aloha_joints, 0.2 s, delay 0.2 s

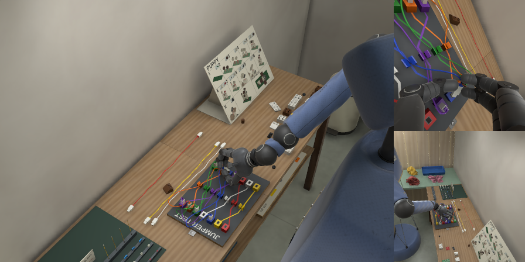R joints 69 61 -120 120 1 -52 129, 674 -295 68, 67 8 -74, 69 -44 58, 4, tips 0 -13 159, 15 12 159, -15 15 161. Torso joints 845. Base. Camera -80 654 1445, 49 -52 -69, -73 -68 -1
[1.211, 1.062, -2.088, 2.097, 0.021, -0.903, 2.246, 0.03, 0.000, -0.013, 0.159, 0.015, 0.012, 0.159, -0.015, 0.015, 0.161, 0.845, 0.000, 0.000, 0.000]

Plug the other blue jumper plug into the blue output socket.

[1.016, 1.020, -2.102, 2.081, 0.754, -0.976, 1.861, 0.00, 0.000, -0.011, 0.158, 0.015, 0.011, 0.159, -0.015, 0.010, 0.159, 0.845, 0.000, 0.000, -0.001]
